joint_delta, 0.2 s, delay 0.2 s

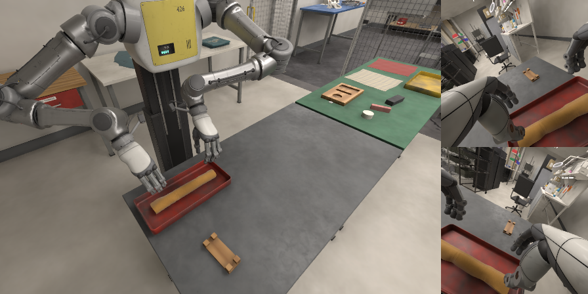R joints -1 67 -33 135 20 -57 67, 466 -321 150, 1 17 -98, 100 0 1, 48, tips 13 18 134, 25 83 135, 6 83 135, -12 84 131. L joints 72 15 -82 106 -149 88 -70, 467 -135 151, 1 -17 -99, -100 0 -1, 48, tips 13 -19 134, 25 -83 135, 6 -83 136, -12 -83 131. Torso joints 897. Base. Camera 962 -444 686, -59 47 -65, 63 77 -2

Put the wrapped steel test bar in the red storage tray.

done
